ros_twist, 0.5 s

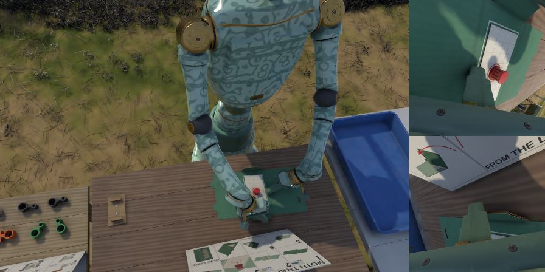R 579 -97 841, 43 51 -74, -14 -77 -62, 0. L 471 -21 816, 1 -66 -75, -14 -75 65, 0. Base. Camera 723 -454 1972, -44 19 -88, 30 95 5

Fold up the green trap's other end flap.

right_twist: {linear: {x: -0.053, y: 0.008, z: 0.004}, angular: {x: 0.00, y: 0.00, z: 0.00}}
right_gripper: {position: 0.000}
left_twist: {linear: {x: 0.000, y: 0.000, z: 0.000}, angular: {x: 0.00, y: 0.00, z: 0.00}}
left_gripper: {position: 0.000}
cmd_vel: {linear: {x: 0.000, y: 0.000}, angular: {z: 0.000}}
